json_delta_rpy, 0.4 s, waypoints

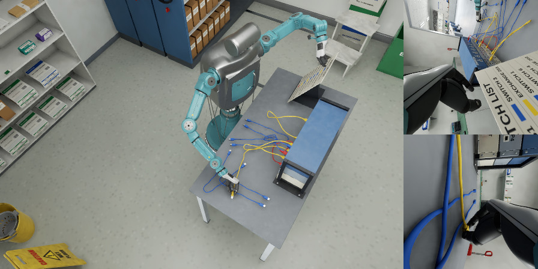R 614 -506 815, 54 -49 -68, 76 62 16, 2, tips 14 33 124, 16 57 126, 6 44 66. L 437 407 1181, 50 28 -82, -48 87 0, 14, tips 15 -26 124, 15 -67 126, 7 -44 74. Base. Camera 1064 -915 2526, -46 26 -85, 61 79 -9

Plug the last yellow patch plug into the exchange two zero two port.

{"right": {"position": {"x": 0.0, "y": -0.1, "z": 7.1}, "grip": 0.00, "thumb": {"thumb_x": 4.7, "thumb_y": 28.3, "thumb_z": -12.0}, "index": {"index_x": 4.9, "index_y": -27.9, "index_z": -13.9}, "middle": {"middle_x": 0.0, "middle_y": 0.5, "middle_z": -2.5}}, "left": {"thumb": {"thumb_x": -0.1, "thumb_y": -0.1, "thumb_z": 0.0}, "index": {"index_x": 0.7, "index_y": -0.6, "index_z": -0.1}, "middle": {"middle_x": 0.0, "middle_y": -0.1, "middle_z": 0.2}}}
